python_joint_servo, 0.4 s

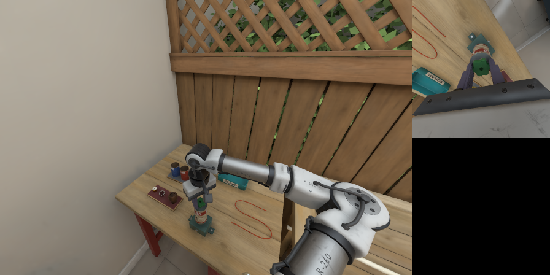R joints 58 98 -81 131 -78 92 37, 594 53 163, 0 0 -100, -60 80 0, 34. Torso joints 634. Base. Camera 261 6 650, 86 6 -51, 7 -100 0
arm.servo_j([1.006, 1.703, -1.412, 2.280, -1.365, 1.606, 0.647])
arm.gripper.move(0.034)
torso.move(0.634)
base.move(0.000, 0.000, 0.000)

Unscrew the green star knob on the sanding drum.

arm.servo_j([0.992, 1.636, -1.372, 2.273, -1.387, 1.676, -0.293])
arm.gripper.move(0.024)
